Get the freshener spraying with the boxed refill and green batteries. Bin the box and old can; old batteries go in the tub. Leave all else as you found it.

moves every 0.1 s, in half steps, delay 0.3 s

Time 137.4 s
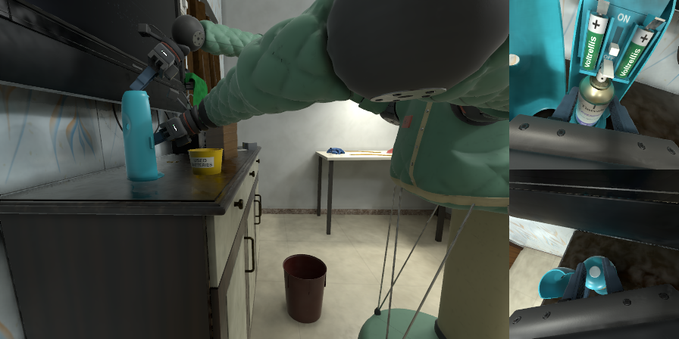C510 R422473403437572472460500592028e537419515 L424509404408540496495499600051e533479295

L501504503500500500500
hold
L501502503
L501502503499500497500
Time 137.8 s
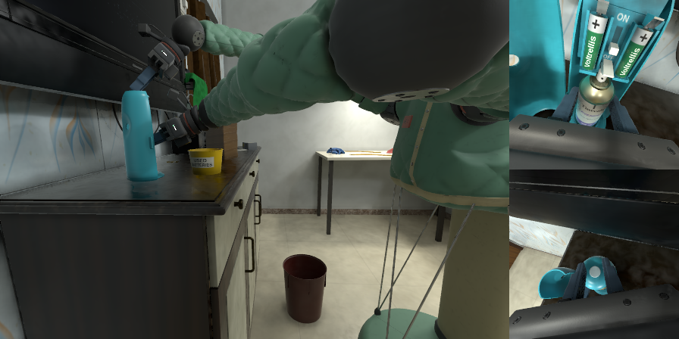C510 R422473403437572472460500592028e537419515 L424509404408540497496499600051e533479294

L499502502
L499504502
L499504502
L498504504
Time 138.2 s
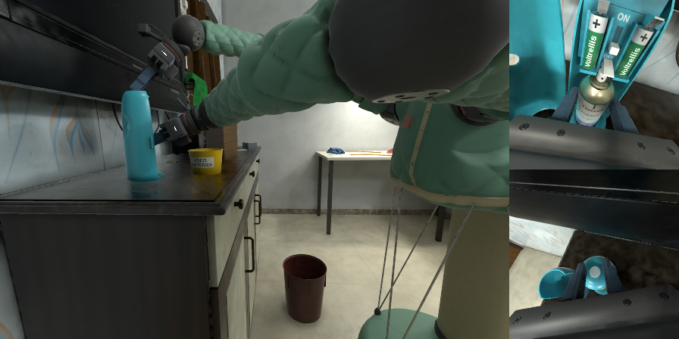C510 R422473403437572472460500592028e537419515 L424509404408539497496499600051e533479294

hold
L500502504
L502502505
hold
L504504505
L505504503
L505502503
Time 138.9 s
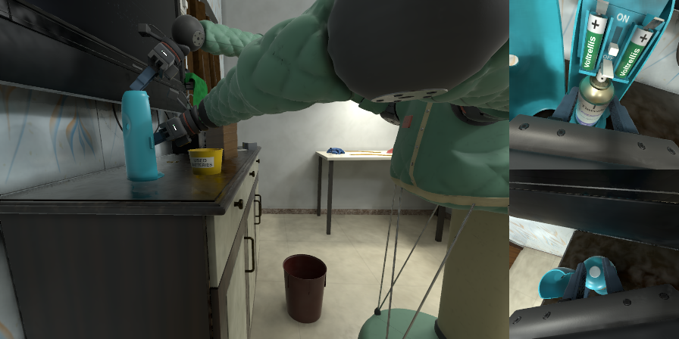C510 R422473403437572472460500592028e537419515 L424509404408540497496499600051e533479295

L502502501501500498500
L501502503501498498500
hold
L501502503498498499500
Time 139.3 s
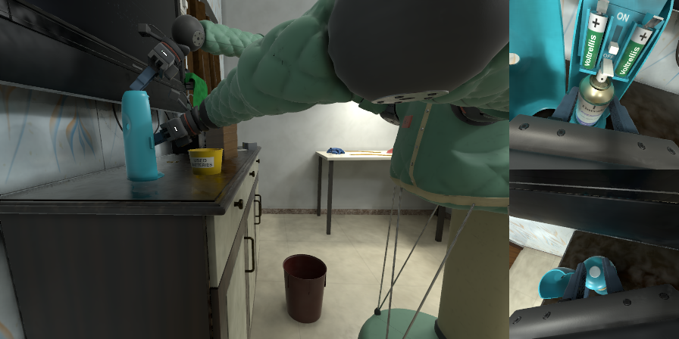C510 R422473403437572472460500592028e537419515 L424510404408539497496499600051e533479294

hold
L502504501500498500500
L499504497
L501502498
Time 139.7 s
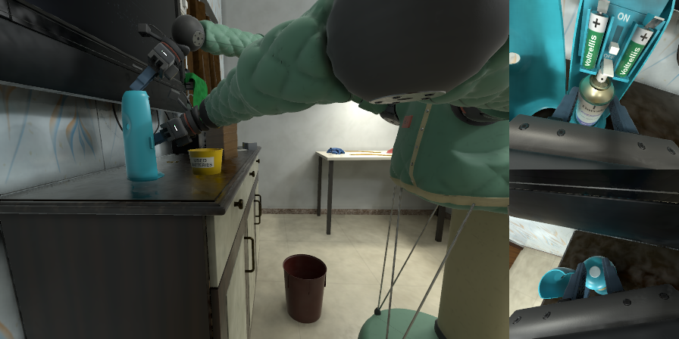C510 R422473403437572472460500592028e537419515 L424510404408540496495499600051e533479295

L500502500
L501504503
hold
hold
